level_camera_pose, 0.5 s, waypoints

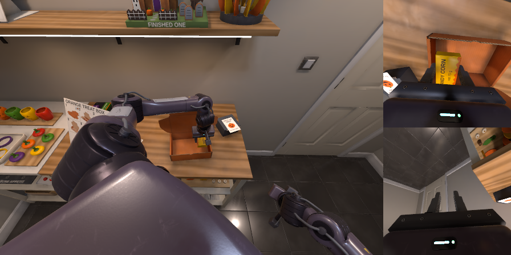R 383 651 183, 38 79 47, -79 1 62, 32. L 55 673 469, -1 99 14, -99 0 -10, 54. Base. Head 48 50. Camera 784, 0 77 64, 100 0 0
R596663296538579547421501562032 L514668367499599514401500490054 B500500500 E500500

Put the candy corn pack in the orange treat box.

L514687370498599514401500490050
